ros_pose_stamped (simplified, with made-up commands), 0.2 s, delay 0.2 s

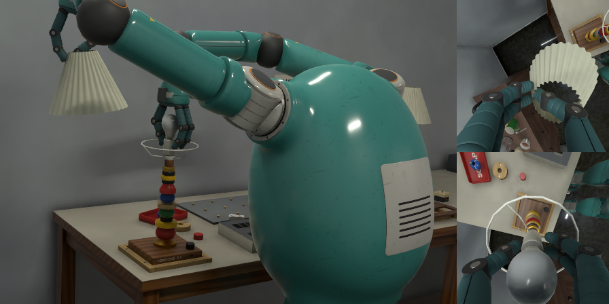R 368 149 297, 0 0 -100, -99 -13 0, 35, tips 0 -27 146, 12 26 147, -12 26 147. L 390 424 502, 13 17 -98, -61 -76 -22, 0, tips 0 8 145, 12 -6 147, -12 -7 147. Base. Camera -885 1181 601, 70 -69 -19, -69 -72 7
right_pose: {position: {x: 0.3679, y: 0.1489, z: 0.2975}, orientation: {x: -0.750, y: 0.661, z: 0.000, w: 0.002}}
right_gripper: {position: 0.0355}
right_thumb: {thumb_x: 0.0000, thumb_y: -0.0268, thumb_z: 0.1458}
right_index: {index_x: 0.0115, index_y: 0.0257, index_z: 0.1470}
right_middle: {middle_x: -0.0115, middle_y: 0.0258, middle_z: 0.1468}
left_pose: {position: {x: 0.3902, y: 0.4235, z: 0.5022}, orientation: {x: -0.938, y: 0.329, z: -0.033, w: 0.103}}
left_gripper: {position: 0.0000}
left_thumb: {thumb_x: 0.0000, thumb_y: 0.0081, thumb_z: 0.1449}
left_index: {index_x: 0.0115, index_y: -0.0063, index_z: 0.1467}
left_middle: {middle_x: -0.0115, middle_y: -0.0066, middle_z: 0.1466}
base: {forward: 0.0000, left: 0.0000, turn_left: 0.000}

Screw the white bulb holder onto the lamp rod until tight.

right_pose: {position: {x: 0.3687, y: 0.1509, z: 0.2970}, orientation: {x: -0.963, y: 0.269, z: -0.001, w: 0.005}}
right_gripper: {position: 0.0234}
right_thumb: {thumb_x: 0.0000, thumb_y: -0.0208, thumb_z: 0.1458}
right_index: {index_x: 0.0115, index_y: 0.0197, index_z: 0.1470}
right_middle: {middle_x: -0.0115, middle_y: 0.0192, middle_z: 0.1468}
left_pose: {position: {x: 0.3905, y: 0.4237, z: 0.5022}, orientation: {x: -0.938, y: 0.329, z: -0.033, w: 0.103}}
left_thumb: {thumb_x: 0.0000, thumb_y: 0.0011, thumb_z: 0.1421}
left_index: {index_x: 0.0115, index_y: -0.0005, index_z: 0.1442}
left_middle: {middle_x: -0.0115, middle_y: -0.0019, middle_z: 0.1445}
base: {forward: -0.0001, left: -0.0001, turn_left: 0.000}
